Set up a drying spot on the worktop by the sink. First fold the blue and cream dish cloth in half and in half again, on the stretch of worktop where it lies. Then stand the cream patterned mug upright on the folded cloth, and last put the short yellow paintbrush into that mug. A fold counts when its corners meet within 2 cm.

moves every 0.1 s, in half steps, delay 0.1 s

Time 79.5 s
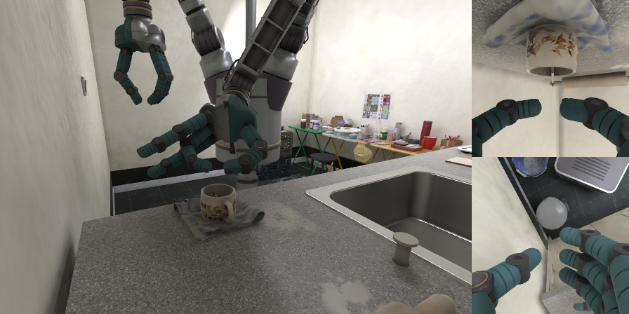C516 R424510464500600500600500502028t500471732i537527734m500527734r463527734e419346546 L491544376486550415599501484025t500528708i537339710m500475711r463345714e561407443

L507432538
L507422538i500496496
L505420537i500496496r500494494
L505428534i500496496
L504444525i500496496
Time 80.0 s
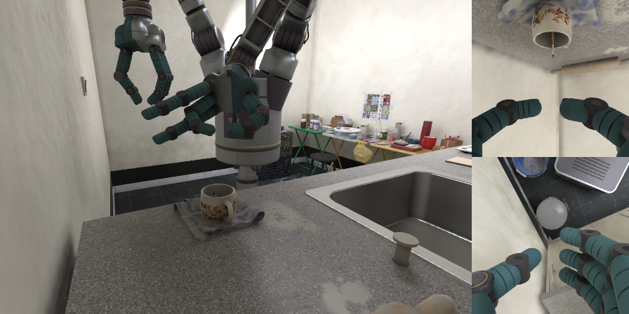C516 R424510464500600500600500502028t500471732i537527734m500527734r463527734e419346546 L493526386486550415599501484025t500528708i537341711m500475711r463339709e565390451

L503460518i500496496r500497497
L502476510i500496496
L502488504i500496496
Li500496496
L500496503i500496496
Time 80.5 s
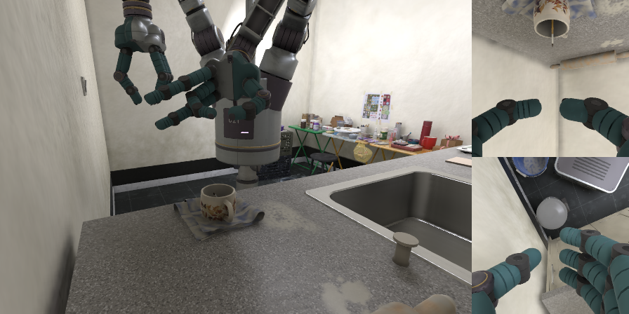C516 R424511464500600500600500502028t500471732i537527734m500527734r463527734e419346546 L493518389487550415599500485025t500528708i537344714m500475711r463341711e566382456

Li500496496
Li500496497r500496496
Li500495496
hold
Li500494494r500496496
